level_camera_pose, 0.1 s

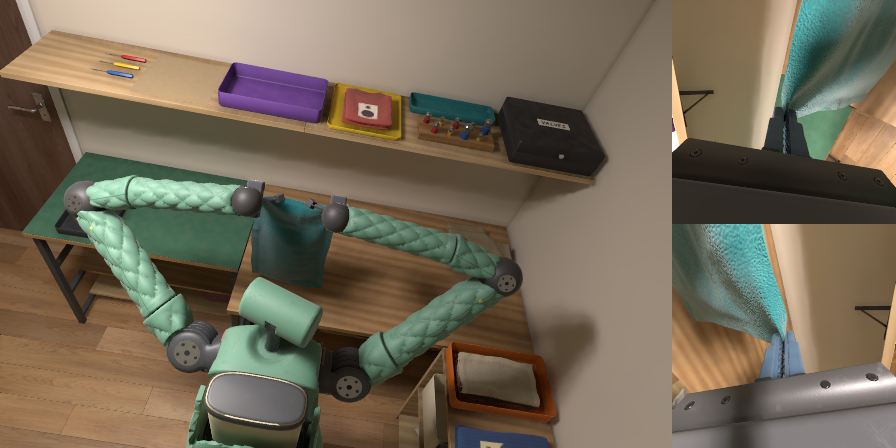R 151 1035 1019, 8 64 76, 7 -77 64, 4. L -105 1034 1044, 8 64 76, -7 77 -64, 4. Base. Camera 1547, 11 73 68, 99 -15 0
R538759505508564576507423564004 L474759511508564576493577436004 B500500500

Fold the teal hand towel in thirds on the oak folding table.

R538759505508564577507423563002 L474758511508564576493577436002
